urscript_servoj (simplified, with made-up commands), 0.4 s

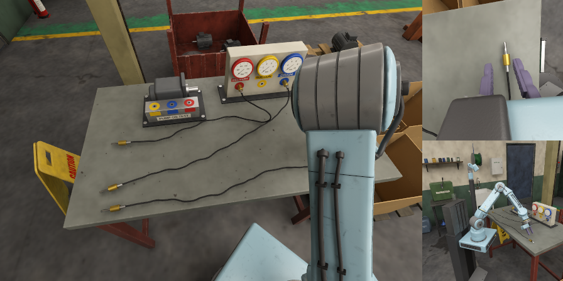R joints -58 40 -50 118 -8 12 59, 566 88 77, 50 -36 -79, -58 -81 0, 33. Torso joints 521. Base. Camera -5 229 617, 43 35 -83, 63 -77 0
servoj([-1.0059, 0.7058, -0.8770, 2.0651, -0.1472, 0.2055, 1.0358])
rq_move(140)
set_torso([0.521])
set_base([0.000, 0.000, 0.0000])

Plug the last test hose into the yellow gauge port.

servoj([-0.9790, 0.7607, -0.8655, 2.0862, -0.1045, 0.1596, 1.0755])
set_base([0.000, 0.000, -0.0001])
